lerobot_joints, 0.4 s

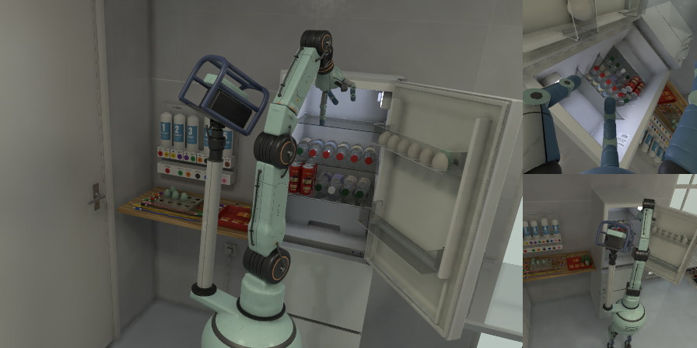R joints 8 -10 39 1 106 -125, 312 -39 763, 65 -9 -75, -31 87 -38, 100, tips 0 -55 147, 97 56 127, -7 4 147. Torso joints 317. Base. Camera -968 -567 925, 80 51 -31, 56 -83 7
{"j1.pos": 8.2, "j2.pos": -10.2, "j3.pos": 38.8, "j4.pos": 0.5, "j5.pos": 105.6, "j6.pos": -124.7, "grip.pos": 71, "thumb_x.pos": 0.0, "thumb_y.pos": -54.6, "thumb_z.pos": 146.5, "index_x.pos": 96.9, "index_y.pos": 56.0, "index_z.pos": 127.2, "middle_x.pos": -6.7, "middle_y.pos": 3.9, "middle_z.pos": 146.5, "t1.pos": 316.9, "forward.pos": 0.0, "left.pos": 0.0, "turn_left.pos": 0.0}

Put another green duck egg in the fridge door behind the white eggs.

{"j1.pos": 8.1, "j2.pos": -10.1, "j3.pos": 38.8, "j4.pos": 0.6, "j5.pos": 105.5, "j6.pos": -124.7, "grip.pos": 71, "thumb_x.pos": 0.0, "thumb_y.pos": -54.8, "thumb_z.pos": 146.5, "index_x.pos": 97.6, "index_y.pos": 56.4, "index_z.pos": 126.5, "middle_x.pos": -7.3, "middle_y.pos": 4.4, "middle_z.pos": 146.1, "t1.pos": 316.9, "forward.pos": -21.9, "left.pos": 52.8, "turn_left.pos": 13.2}
